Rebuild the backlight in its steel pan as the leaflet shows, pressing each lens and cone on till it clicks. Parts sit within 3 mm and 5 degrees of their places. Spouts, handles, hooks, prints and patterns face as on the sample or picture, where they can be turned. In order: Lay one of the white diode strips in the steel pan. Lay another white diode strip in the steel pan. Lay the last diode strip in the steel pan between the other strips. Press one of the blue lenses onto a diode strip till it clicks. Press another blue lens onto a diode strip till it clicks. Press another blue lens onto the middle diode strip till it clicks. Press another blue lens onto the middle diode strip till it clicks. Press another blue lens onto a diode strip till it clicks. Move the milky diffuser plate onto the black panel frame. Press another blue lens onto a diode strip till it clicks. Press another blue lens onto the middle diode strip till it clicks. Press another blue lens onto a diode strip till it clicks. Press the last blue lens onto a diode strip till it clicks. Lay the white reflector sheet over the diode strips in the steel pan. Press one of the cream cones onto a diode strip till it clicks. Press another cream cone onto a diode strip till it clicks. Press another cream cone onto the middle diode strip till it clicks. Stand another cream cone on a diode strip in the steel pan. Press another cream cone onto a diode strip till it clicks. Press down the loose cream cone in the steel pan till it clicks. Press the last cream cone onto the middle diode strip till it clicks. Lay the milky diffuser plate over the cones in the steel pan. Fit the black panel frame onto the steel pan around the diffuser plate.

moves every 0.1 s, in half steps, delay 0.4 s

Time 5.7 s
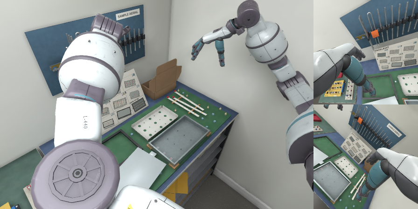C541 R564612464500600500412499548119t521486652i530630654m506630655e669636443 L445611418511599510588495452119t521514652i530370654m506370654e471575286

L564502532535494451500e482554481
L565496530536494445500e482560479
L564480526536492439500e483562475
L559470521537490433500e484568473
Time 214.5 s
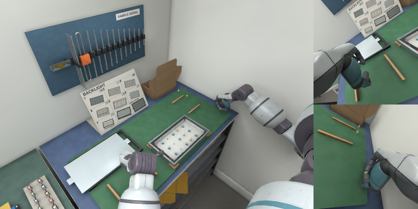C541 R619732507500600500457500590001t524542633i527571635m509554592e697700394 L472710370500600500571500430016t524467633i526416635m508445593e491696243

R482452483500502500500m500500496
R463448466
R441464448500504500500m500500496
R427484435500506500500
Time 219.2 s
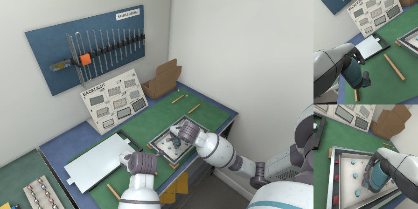C541 R530730427500600500482500598000t525542632i528569635m509556579e635723371 L473710369500600500571500430016t524467633i526416635m508445593e491696243

R502522500t503519491m500500499e518496521
R502526500i500481488m500500499e514498510
R504530501t502519492i504481489e513502499
R503524503e509502496
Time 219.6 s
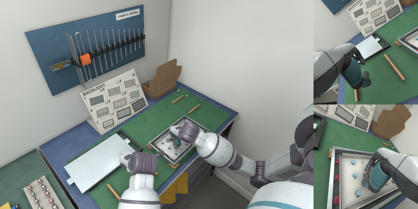C541 R529730427500600500482500598000t525543632i529570635m509556579e636723373 L473710369500600500571500430016t524467633i526416635m508445593e491696243

R504522501e509502496
hold
hold
R502508500
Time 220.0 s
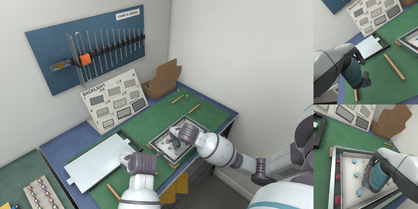C541 R529731427500600500482500598000t525543631i528569634m509556579e638722376 L472710369500600500571500430016t524467633i526416635m508445593e491696242

R500502502t503514495i503487494
R500502502t501505498i501495498
Rt501500500i497500499
Rt501499500i494501499
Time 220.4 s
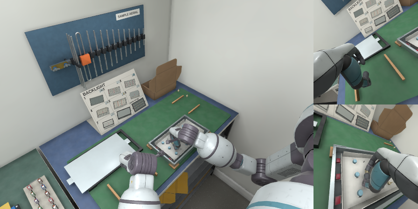C541 R529732427500600500482500598000t523544631i528569633m509556579e638722376 L473710369500600500571500430016t524467633i526416635m508445593e491696242

R500504500t501499500i498500499
Rt501499499i500500499
Rt501498500i500502499
Rt500498500
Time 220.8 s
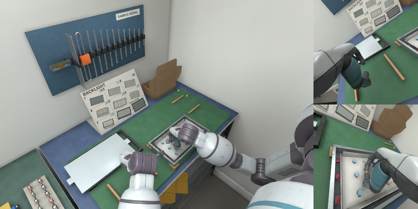C541 R529732427500600500482500598000t523543631i529570634m509556579e637722376 L473710370500600500571500430016t524467633i526416635m508445593e491696243

Rt500498500i500502500
Rt500499500
R500500500t500501500
R500492500t500502500
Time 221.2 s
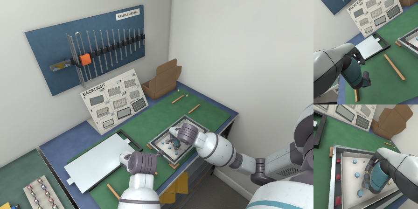C541 R529732427500600500482500598003t524540631i527571633m509556579e637722376 L472710370500600500571500430016t524467633i526416635m508445593e490696243

R502480500t500503500i500499500
R506470501t500501501i499503501m500499506
R512468501t500499502i499504502m500500507
R514470501m500500507
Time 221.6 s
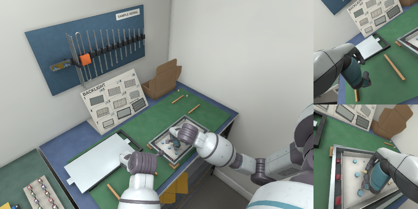C541 R529732427500600500482500598005t524539631i528573633m509556579e637722376 L472710370500600500571500430016t524467633i526416635m508445593e490696243

R510476500m500500507
R506486501m500499506
Ri500501500m500499505
Rt501499500
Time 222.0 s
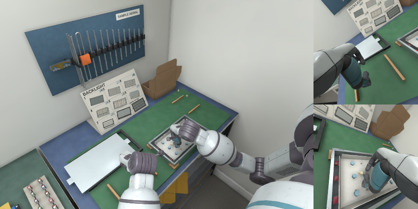C541 R530726427500600500482500598004t524541632i527575634m509555584e636722377 L472710370500600500571500430016t524467633i526416635m508445593e491696243

hold
R500498500 L501500502t500499500i500502500
R500482502 L513504514503504497500t500495500i500505500
R502464507e487492519 L526506527506508493500
